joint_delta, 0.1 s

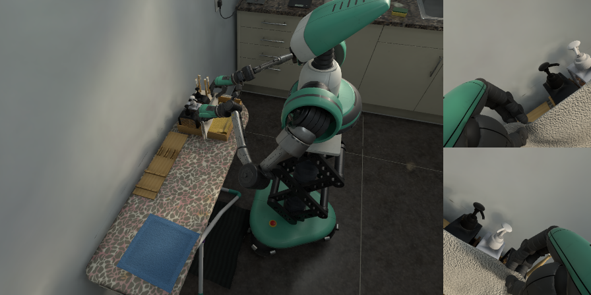R joints 27 55 -46 124 7 -59 64, 501 -169 935, 35 6 -93, 93 4 36, 3, tips 17 42 122, 24 61 125, 7 60 125, -10 43 56, -22 41 51. L joints 35 28 -56 115 -6 -74 60, 504 23 934, 35 -6 -94, -93 6 -35, 2, tips 16 -43 122, 23 -61 125, 7 -59 125, -10 -42 56, -22 -42 51. Torso joints 310. Base. Camera 82 941 1903, 22 -61 -76, -95 -29 -5

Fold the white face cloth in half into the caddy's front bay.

R458569529499477581542497t500514494i498489496m499491495r499500500l501500500 L504440471461433501521498t501486494i498512496m499510495r500500500l500500500 B500500500
